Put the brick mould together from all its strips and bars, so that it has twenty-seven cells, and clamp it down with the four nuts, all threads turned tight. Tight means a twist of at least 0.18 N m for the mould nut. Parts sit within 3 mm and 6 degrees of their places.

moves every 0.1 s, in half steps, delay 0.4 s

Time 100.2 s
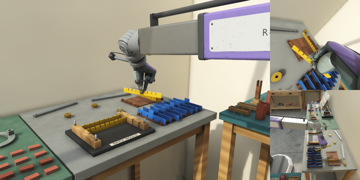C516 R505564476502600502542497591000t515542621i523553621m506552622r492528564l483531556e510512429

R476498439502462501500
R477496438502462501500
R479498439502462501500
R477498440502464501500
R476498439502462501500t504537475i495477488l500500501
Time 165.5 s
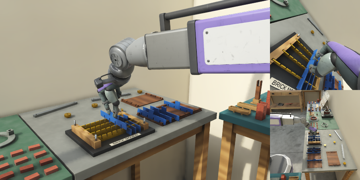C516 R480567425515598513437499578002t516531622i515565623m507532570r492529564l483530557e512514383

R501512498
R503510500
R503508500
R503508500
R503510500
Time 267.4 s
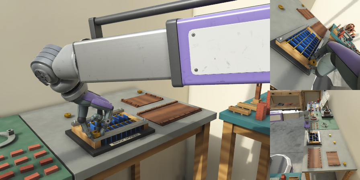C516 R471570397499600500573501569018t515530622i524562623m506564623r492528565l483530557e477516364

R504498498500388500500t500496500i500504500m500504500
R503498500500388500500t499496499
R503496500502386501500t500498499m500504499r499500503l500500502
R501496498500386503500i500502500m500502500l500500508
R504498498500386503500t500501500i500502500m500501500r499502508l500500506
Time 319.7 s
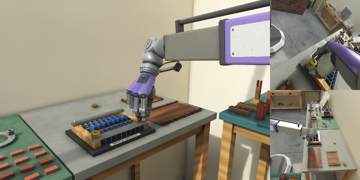C516 R506570426499600501450501413026t515527621i524569623m506567623r492531578l482532570e529516429

R501498498500520500500t500504498m500495499r500500499l501500500
R501498498500560500500t501510496i499496499m499492498r500499496l501499497
R503498500500592500500t501509497i499497499m499494499l502499496
R503498500499606502500t501509498i499496499r500499496
R503496500499610502500t502510497i499495499m500494498r500499496l502500496
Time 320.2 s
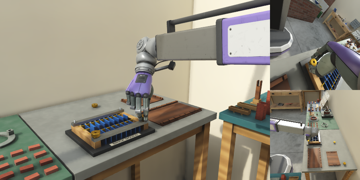C516 R506570426500600500471500404021t515530622i524565623m507566622r492531578l482532570e523517432

R501496498502608501500t502511497i499494499r500499496l501499496
R501498498502608501500t502513495i499493498m500493497r500499496l501499496
R501498498502608501500r500499496l501499496
R501496498502610501500i499494498m500494498r500499496
R501496498503608500500r500499496l501500498
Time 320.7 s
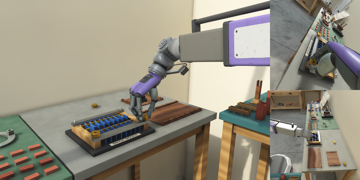C516 R506570426500600499414500450018t515531621i524565623m506563623r492530574l483531566e539516421

R501496498503608500500r500499496l500501498
R500496500503604500500
R500496500502604501500t502512496r500500496l500501499
R500496500502604501500
R500496500503604500500
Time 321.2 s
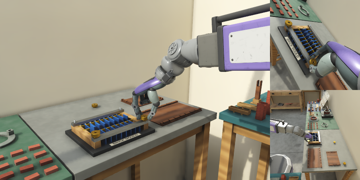C516 R506570426501600499414501551017t515531621i524564622m506563623r492528568l484530559e545516396

R499496502502606497500
R499496502501610498500
R500496503501610498500
R502496501501596498500
R499496502502558497500t507513496m500495498r499501498l501500500
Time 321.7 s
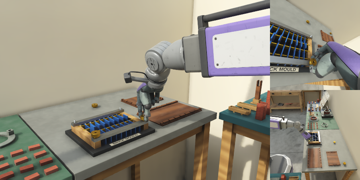C516 R506570425499600499488501599017t514531621i524564622m506563623r492528565l483531557e532515381

hold
Rt509514496
hold
Rt510519493i498493498m500492497l500500501
Rt511527488i498488497m499488495
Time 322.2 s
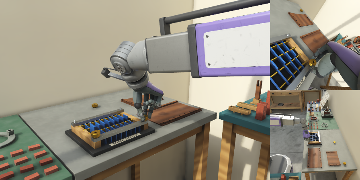C516 R506570425500600500558500581016t510531621i524563622m506562622r492529564l483531557e512516383

R500496503499502502500t511528487m499488494
Rt512529487i498486496m499487494
R500496503500514500500
R499496504500554500500
R498498506498594499500t512528487m500489495l501500500
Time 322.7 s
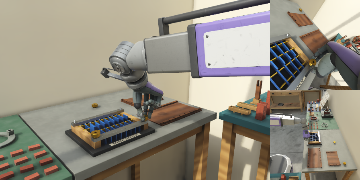C516 R506570425500600500558500581015t511532621i524563622m506562622r492529564l482531557e511516383

R497496508498612499500t512527487i497487496m501491496
R497496508500602497500t514526488m501492497
R498496509501560498500
Rt517524489i498488496
Rt518523490i498489497
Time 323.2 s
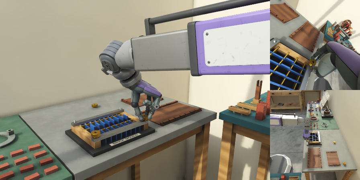C516 R506570425499600499588501547014t510532621i524562622m505560622r492529564l482531557e504516390

Rt518522490
R500496507500502500500t512515495i498493498m500494497r500500499
Rt503504499i499498499m500498499r500500499
Rt500499500i500500499m500501500r499500500l499500500
Ri500501500r499500500l499500500
R501496506t502499500r500501500l501500500
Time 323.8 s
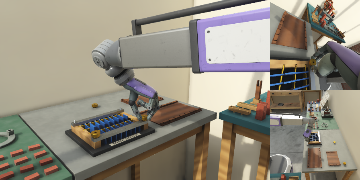C516 R506570425500600500599500513015t509533621i524563622m506562623r492529564l483531556e497517401

Ri500501500m500499499r501500500l501500500
Rt501498499i500504500m500501499
Rt504493500i500508501m500506499r500500503l500501504
Rt506492500i500508500m500508499l500500505
Rt505495501i500505500m500506500r499501510l500501510
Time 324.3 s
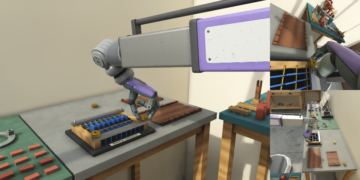C516 R506570426500600500599500512021t507529621i524565622m506565623r492529564l482531556e497516401

R503496500499486502500t503499501m500502500l500500505
R503496500499444502500i500500501r499502505l500501508
R503494500500406500500i500499500m500499500r500501503l500501506
R504494498502388501500t501501500i500499500r500501503l500501504
R502490497502396501500l500501502
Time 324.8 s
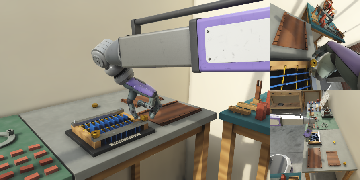C516 R506570426500600500599500513036t513522621i524573622m506573622r492530571l482531563e496516402

R502484497502438501500r500500501l500501502
R501478498
R502478501502496501500
R502482501
R503488500
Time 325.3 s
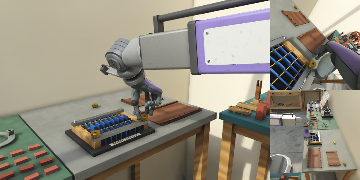C516 R506568426500600499561501579034t515523622i524572623m506572622r491531577l482532569e509515386

hold
hold
hold
B505500500
B516500500
